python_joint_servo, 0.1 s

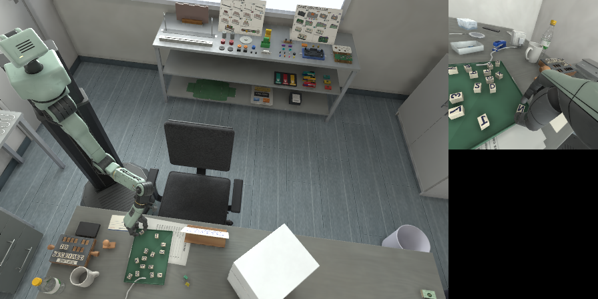R joints -20 12 100 -42 -102 102, 602 38 29, 33 2 -94, 5 -100 0, 13, tips 20 33 148, 20 79 150, 8 52 90, -13 48 80. Torso joints 578. Base. Camera 1165 103 1500, -43 35 -84, 57 82 5
arm.servo_j([-0.354, 0.201, 1.739, -0.731, -1.778, 1.773])
arm.gripper.move(0.013)
arm.move_thumb(0.020, 0.033, 0.148)
arm.move_index(0.020, 0.079, 0.150)
arm.move_middle(0.008, 0.052, 0.090)
arm.move_ring(-0.013, 0.048, 0.080)
torso.move(0.578)
base.move(0.000, 0.000, 0.000)

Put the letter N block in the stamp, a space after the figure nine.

arm.servo_j([-0.354, 0.201, 1.739, -0.731, -1.777, 1.774])
arm.gripper.move(0.010)
arm.move_thumb(0.020, 0.036, 0.148)
arm.move_index(0.021, 0.075, 0.150)
arm.move_middle(0.007, 0.052, 0.089)
arm.move_ring(-0.013, 0.048, 0.079)
